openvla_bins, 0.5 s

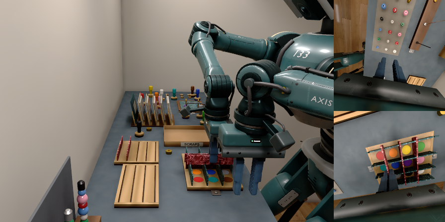R 131 133 853, -2 95 32, -3 -32 95, 2. L 148 144 568, -3 95 32, -100 -2 -4, 20. Base. Camera 466, 2 -95 -32

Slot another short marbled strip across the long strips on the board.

129 143 133 128 130 128 0 128 128 128 128 128 128 47 128 128 128
